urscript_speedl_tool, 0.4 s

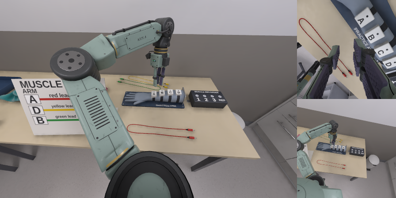R 49 339 442, -5 97 -23, 66 21 72, 26. Base. Camera 532, 0 73 68, 100 0 0

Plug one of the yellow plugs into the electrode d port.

speedl(in_tool([0.000, 0.000, 0.000, 0.00, 0.00, 0.00]), a=5)
rq_move(199)
set_base([0.107, 0.111, -0.003])
